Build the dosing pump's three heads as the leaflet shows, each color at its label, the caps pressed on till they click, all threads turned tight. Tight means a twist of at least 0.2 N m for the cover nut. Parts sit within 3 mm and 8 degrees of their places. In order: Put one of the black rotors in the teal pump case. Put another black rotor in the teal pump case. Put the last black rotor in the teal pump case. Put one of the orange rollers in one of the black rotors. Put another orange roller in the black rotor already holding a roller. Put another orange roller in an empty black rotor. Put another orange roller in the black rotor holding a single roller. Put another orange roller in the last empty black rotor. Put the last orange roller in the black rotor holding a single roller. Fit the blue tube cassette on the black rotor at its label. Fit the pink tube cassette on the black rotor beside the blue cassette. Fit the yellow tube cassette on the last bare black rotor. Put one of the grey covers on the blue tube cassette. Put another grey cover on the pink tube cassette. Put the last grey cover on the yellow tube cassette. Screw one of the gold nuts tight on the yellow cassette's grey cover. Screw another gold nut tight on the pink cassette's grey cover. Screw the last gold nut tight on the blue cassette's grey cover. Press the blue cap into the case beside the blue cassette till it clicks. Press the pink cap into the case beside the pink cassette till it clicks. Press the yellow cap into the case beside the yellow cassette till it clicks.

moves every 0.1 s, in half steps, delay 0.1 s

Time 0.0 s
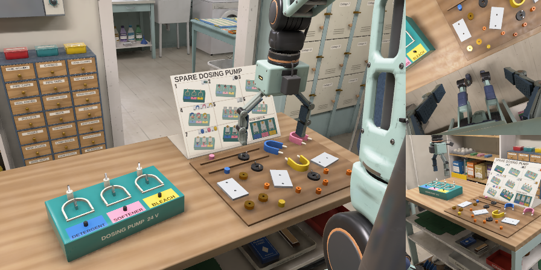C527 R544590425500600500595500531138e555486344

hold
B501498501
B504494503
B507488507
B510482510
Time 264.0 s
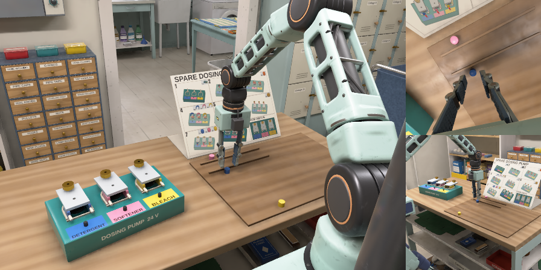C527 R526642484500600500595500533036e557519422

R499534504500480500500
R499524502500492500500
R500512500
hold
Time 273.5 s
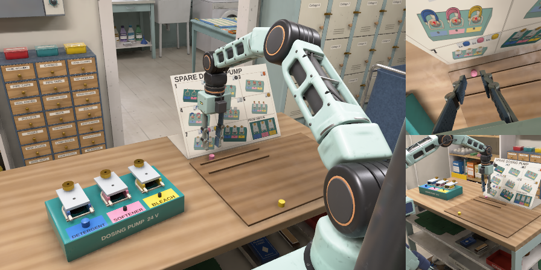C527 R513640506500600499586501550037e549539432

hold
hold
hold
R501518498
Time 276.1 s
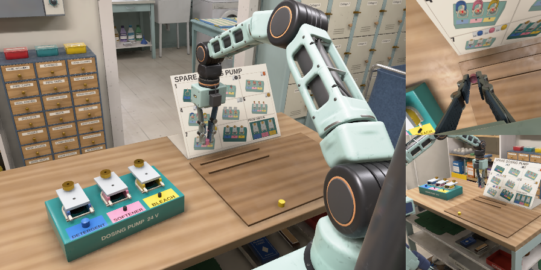C527 R504626493500600501586500552018e548521422

R423478390498496499500
R423482390498496499500
R423484390497496501500
R423484390497496501500
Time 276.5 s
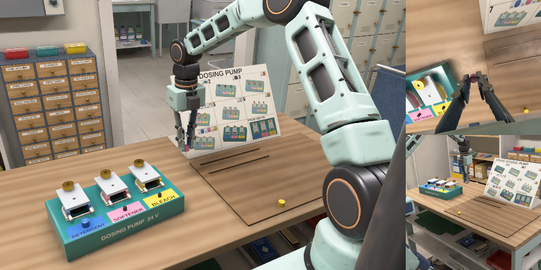C527 R487621469500600501584499553018e541511410

R425482390498496499500
R425482390
R425484390500496500500
R424492392
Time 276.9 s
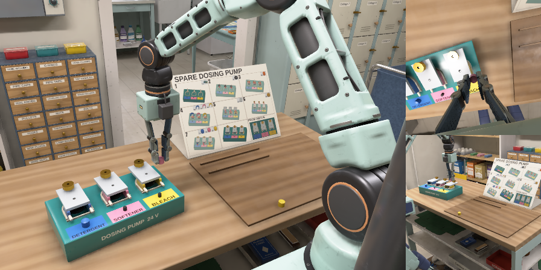C527 R471618445500600501583499556018e534505400

R426504395497496501500e467500474
R439530412e464512488
R456552437498498499500e461520497
R474558464e468522506
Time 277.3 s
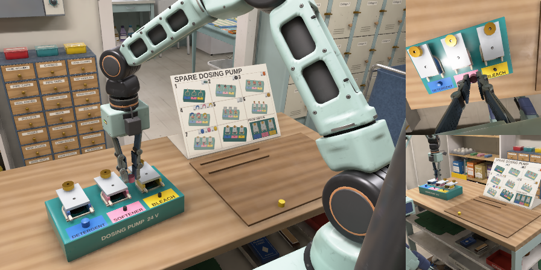C527 R457621424500600500582500558018e526507396

R490546486499498502500
R499526497
hold
hold
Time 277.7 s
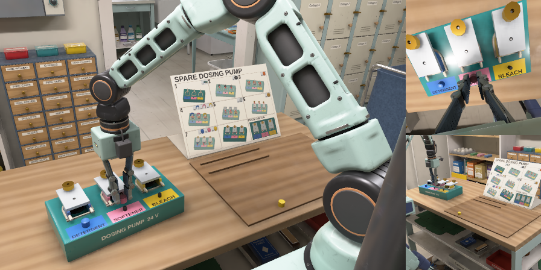C527 R454629421500600500581500559018e523510397

hold
hold
R506504496
R510510491
R507512492
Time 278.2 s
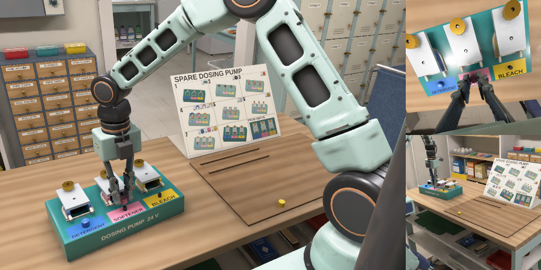C527 R455630420500600500581500559018e524509397

R501512498
R500514500
R500514500
R500514500
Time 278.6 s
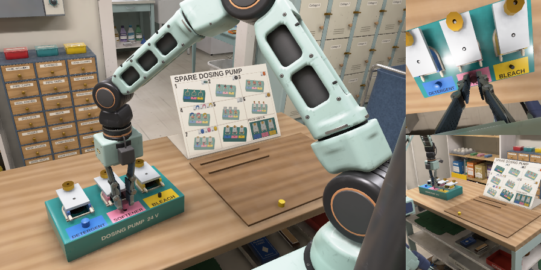C527 R456633419500600500581500559018e523510397

R500514500
hold
R500504500
hold
hold
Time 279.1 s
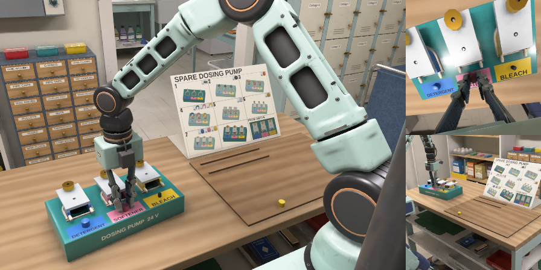C527 R456635419500600500581500559018e522511398

R500508500
R500512500
R500516500
R500518500
R500520500
R500518500
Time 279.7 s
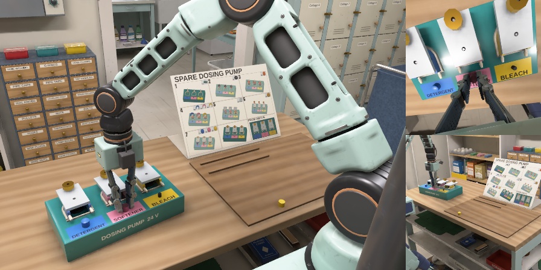C527 R455635419500600500581500559018e522511398

R500512500
R500504500
R500500500
R500496500
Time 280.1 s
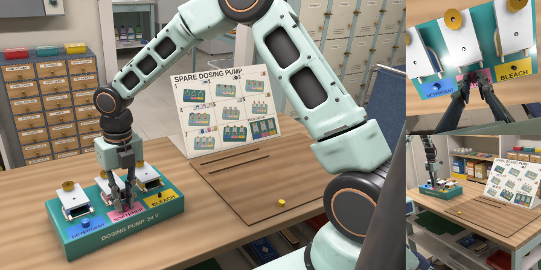C527 R455635419500600500581500559018e522511398

R500494500
hold
hold
R500494500500500500513
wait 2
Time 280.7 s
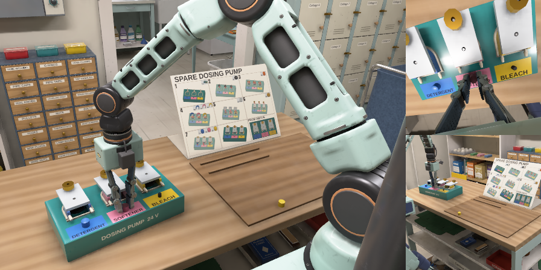C527 R455634420500600500581500559021e522511397

hold
hold
hold
R502470501500502500500
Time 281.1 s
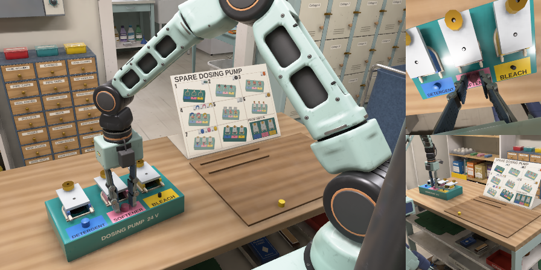C527 R455634419500600500581500559031e522511397

R509438503500506500506
R543420510500512500500
R581428517501516498500
R610458524500520500500
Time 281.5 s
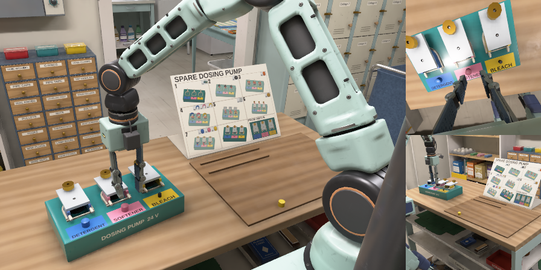C527 R465619422500600500585500552037e532501392

R627490530498524499500
R633510532499526497500
R635516531499528497500
R634516528501530498500
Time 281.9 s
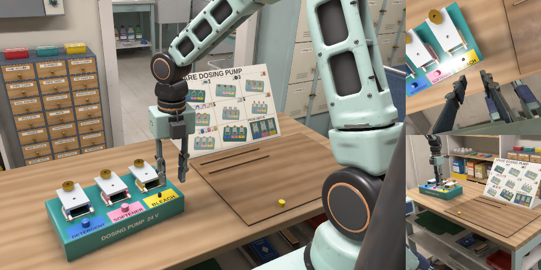C527 R493620428500600500594500534037e547493386

R631516529501530498500
R633516530499530497500
R633516530498530499500
R631516529501530498500
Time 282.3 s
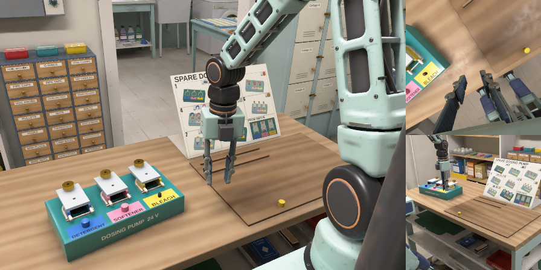C527 R522623435499600500599501512037e557491383

R631518529501528498500e540500505
R631522531501526498500e541504516
R627530530501526498500
R604544522501524498500
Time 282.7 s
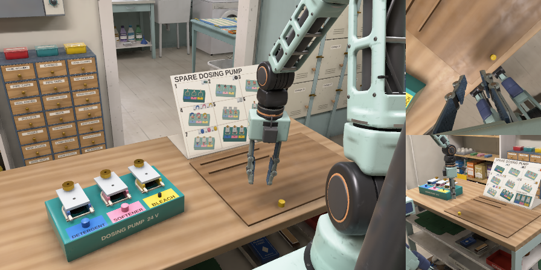C527 R551628442499600500600501491037e565491386

R581558517501520498500
R549558512501514498500
R521546507501510498500
R504526501
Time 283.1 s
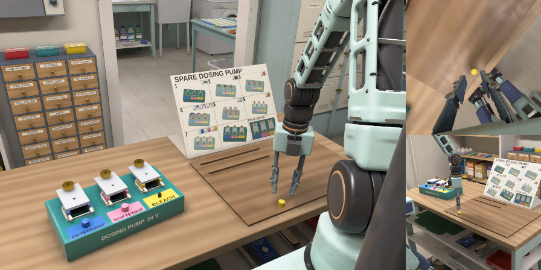C527 R563640444499600500598501480037e569496396

hold
hold
hold
R500518500
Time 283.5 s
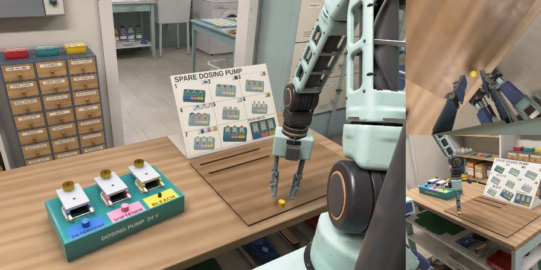C527 R563641444500600500598500479037e569497397

R500534500
R500536500
R498526499
R498512499
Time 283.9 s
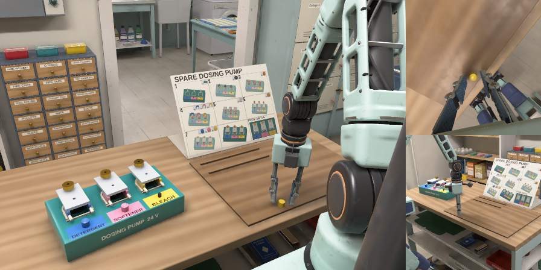C527 R563648444500600500598500479037e568500402

R500504500
hold
R500500500500500500463
hold
hold
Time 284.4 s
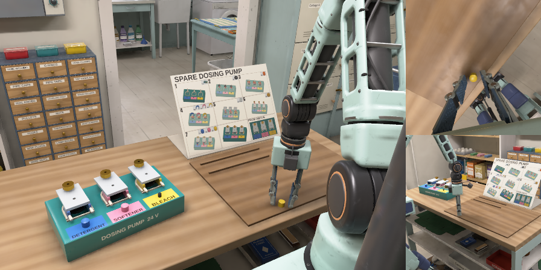C527 R563648444500600500598500479030e568500403

hold
hold
hold
hold
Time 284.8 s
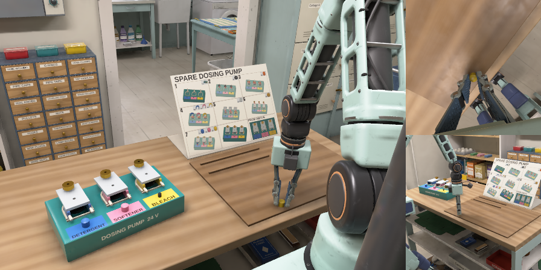C527 R562648444500600500598500479018e568500403

hold
R498472499
R492442499500498500500
R461422495500490500500
R429422493498480499500
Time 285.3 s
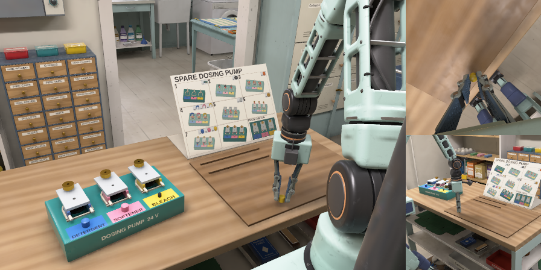C527 R561640444500600501598500481018e567495394

R400436490498474499500
R382454488498472499500
R373468489500470500500
R371474488499468502500
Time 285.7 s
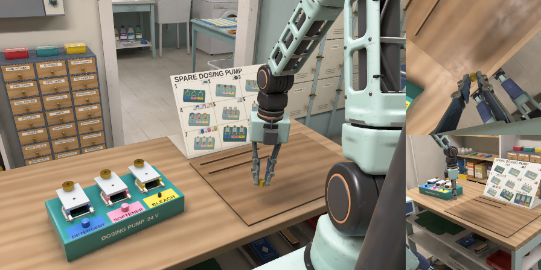C527 R538627442501600500600499500018e559492387

R372474486499466502500
R372474486499464502500
R373476489499464502500e469514517
R373476489499466502500e465518522
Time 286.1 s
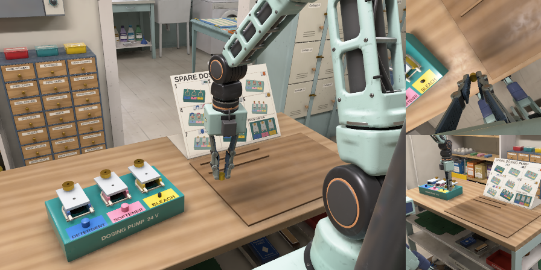C527 R510621439501600500597499526018e551494388

R375482490499468502500e458522526
R375494488499468502500
R396520490499472502500
R422542493501476503500
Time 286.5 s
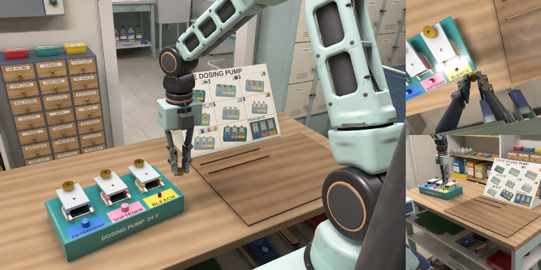C527 R483619436501600499587499548018e540500395

R455550495501482503500
R482544498501488503500
R497524501
hold
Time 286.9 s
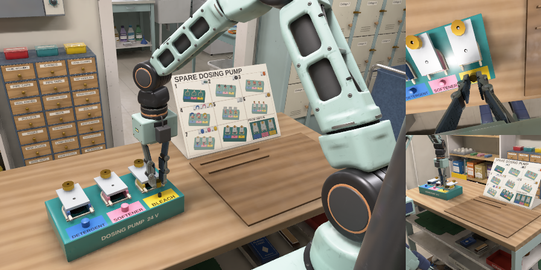C527 R475628435500600500581500559018e535505400

R502500501
hold
hold
R506506496
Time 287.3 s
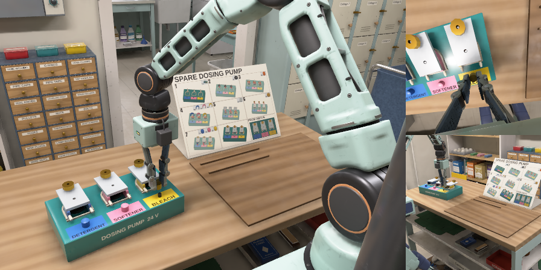C527 R475628435500600500581500558018e535505399

R510512491
R507512492
R501512496
R500514500
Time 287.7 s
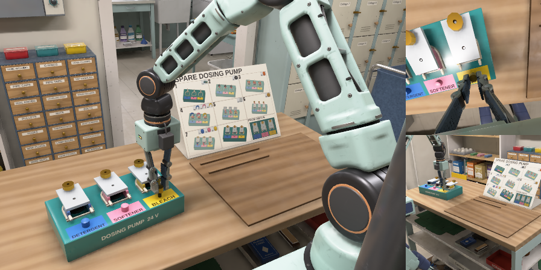C527 R476631434500600500581500558018e535505399

R500516500
R500516500
R500514500
R500508500
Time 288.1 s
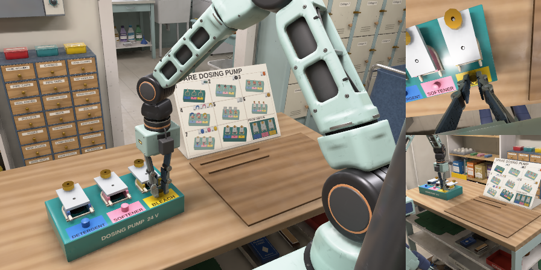C527 R476634434500600500581500558018e534506401

hold
hold
R500508500
R500512500
R500516500
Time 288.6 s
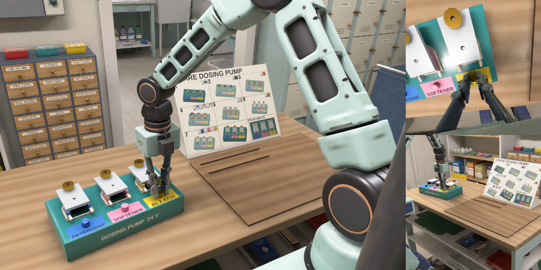C527 R476635434500600500581500558018e534506401

R502518501
R502520501
R502518501
R502512501
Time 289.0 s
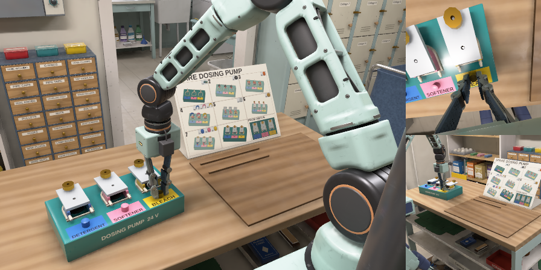C527 R476635434499600500581500558018e534507401

R502504501
R502498501
R502494501
hold
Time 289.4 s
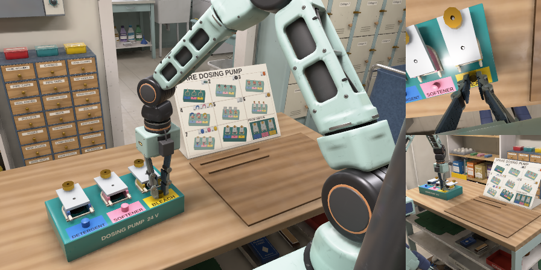C527 R476635434500600500581500558018e534506401

hold
R500494500501500498513
hold
hold
hold
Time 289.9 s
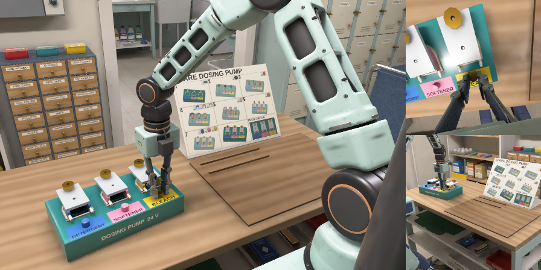C527 R476634434500600500581499558029e534506400

hold
R500500500
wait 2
R500472500
R502440501
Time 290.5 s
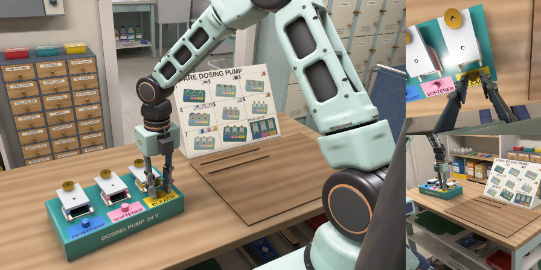C527 R476633434501600500581499558031e535505399

R508408496
R518392491500500500540
R526402486500500500540
R531424483498500499540
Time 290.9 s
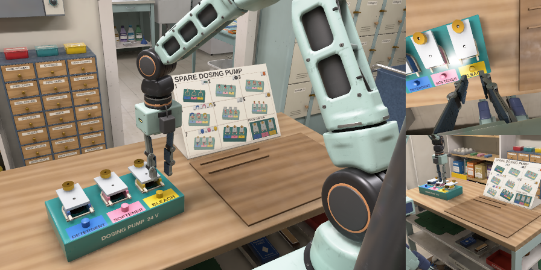C527 R479613433500600501581500558033e543496389

R520444490498500499540
R508456496498500499530
R501476498
hold
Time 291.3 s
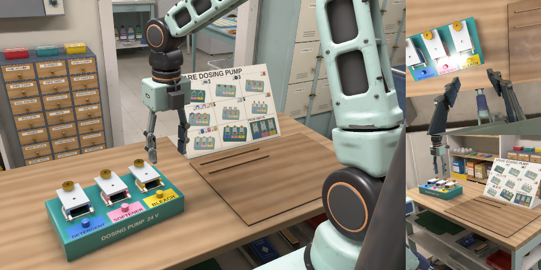C527 R482601430500600500581500558080e547493384

hold
hold
hold
hold
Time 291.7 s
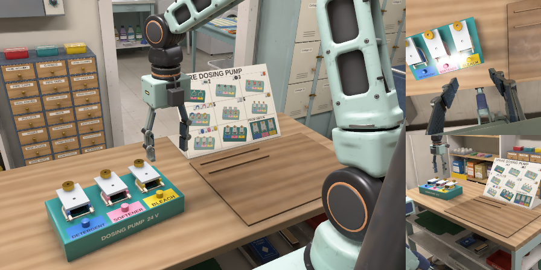C527 R482601430500600500581500558080e547493384

hold
hold
hold
hold
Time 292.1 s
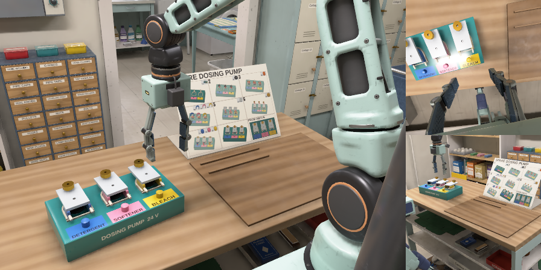C527 R482601430500600500581500558080e547493384

hold
hold
hold
hold
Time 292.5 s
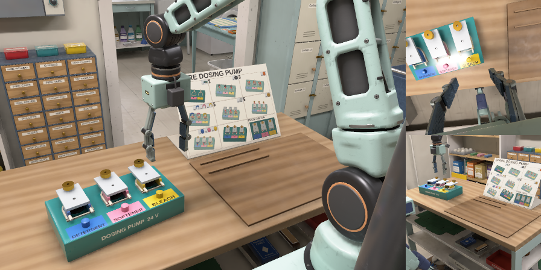C527 R482601431500600500581500558080e547493384

done
